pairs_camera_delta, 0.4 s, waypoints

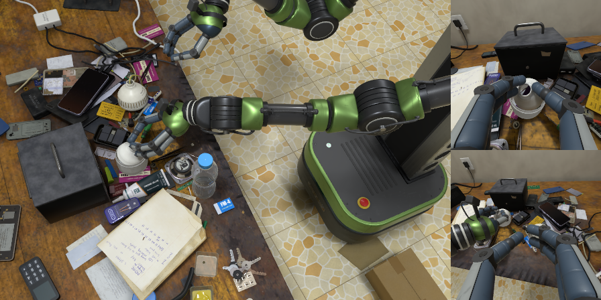R -127 -236 1107, -73 66 16, -58 -73 35, 6, tips 0 -12 145, 12 11 147, -12 12 147. L -215 -14 1093, -84 54 5, -43 -72 55, 15, tips 0 18 145, 12 -8 144, -12 -19 147. Camera 1060, 7 -47 -88

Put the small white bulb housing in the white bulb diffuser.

R: position x=+0 y=+0 z=+0 grip=+1 thumb thumb_x=+0 thumb_y=+0 thumb_z=+0 index index_x=+0 index_y=+0 index_z=+0 middle middle_x=+0 middle_y=+0 middle_z=+0 | L: position x=+0 y=+0 z=+0 grip=+20 thumb thumb_x=+0 thumb_y=+9 thumb_z=+0 index index_x=+0 index_y=-15 index_z=+2 middle middle_x=+0 middle_y=-7 middle_z=+0
